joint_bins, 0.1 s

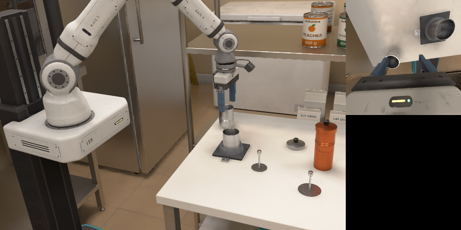R joints -39 38 102 0 41 39, 482 341 116, 0 0 -100, 0 -100 0, 86. Torso joints 532. Camera 1002 -854 689, -48 77 -42, 86 50 -8

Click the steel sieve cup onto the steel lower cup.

123 131 125 128 128 133 199 128
